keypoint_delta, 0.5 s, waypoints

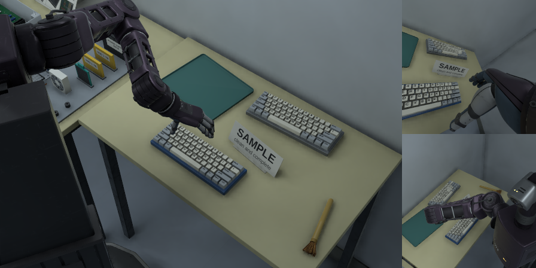R -51 1050 900, 0 100 1, 100 0 7, 81, tips 13 -10 103, 18 89 104, 3 89 106, -11 90 102, -24 86 87. Base. Camera 1260, -2 76 65, 100 2 0

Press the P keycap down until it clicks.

done
